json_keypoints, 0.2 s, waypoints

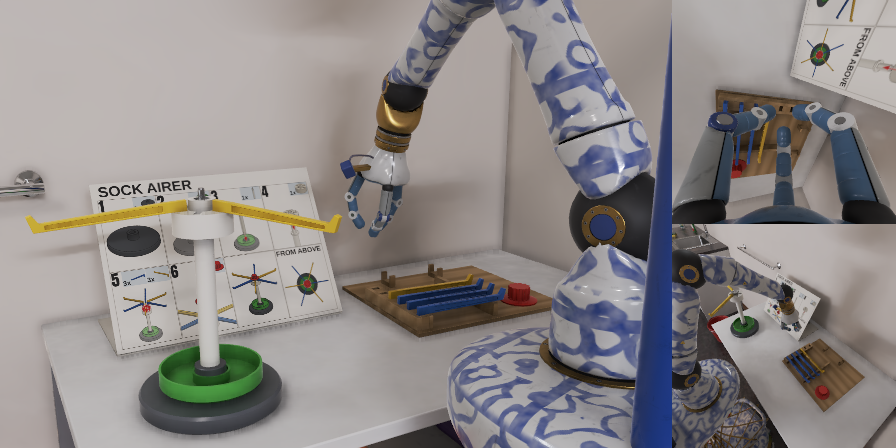R 557 -109 947, 29 1 -96, 81 -53 24, 23, tips 0 -20 146, 17 10 147, -17 9 146. Base. Camera -266 741 1217, 72 -66 -22, -68 -73 -1
{"arm": {"points": [522.9, -109.5, 1061.5, 539.9, -97.0, 941.5, 575.0, -120.1, 951.8], "thumb": [0.0, -19.6, 146.1], "index": [17.2, 9.9, 146.6], "middle": [-17.0, 9.5, 146.4]}, "base": [0.0, 0.0, 0.000]}

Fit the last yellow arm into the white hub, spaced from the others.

{"arm": {"points": [545.3, -200.9, 998.0, 534.2, -193.4, 876.7, 574.9, -208.4, 879.9], "index": [16.5, 9.5, 145.9], "middle": [-17.2, 9.6, 146.5]}, "base": [0.2, 0.2, 0.000]}
